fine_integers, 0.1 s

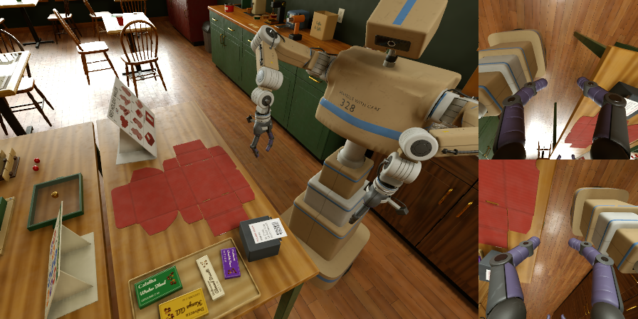R 421 -220 158, 0 14 -99, -100 3 1, 45, tips 0 -38 146, 0 24 147. L 421 214 158, 0 -14 -99, 100 -3 0, 47, tips 0 39 147, 0 -25 147. Base. Camera 1058 307 825, -52 -55 -66, -74 67 2
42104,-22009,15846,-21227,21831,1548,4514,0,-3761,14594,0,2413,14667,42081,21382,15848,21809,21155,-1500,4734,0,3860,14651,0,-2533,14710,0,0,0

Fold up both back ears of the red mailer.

42150,-22050,15678,-21500,21509,1537,2580,0,-2541,14595,0,1619,14665,42104,21450,15654,21515,21434,-1474,2661,0,2575,14602,0,-1674,14707,1,0,0
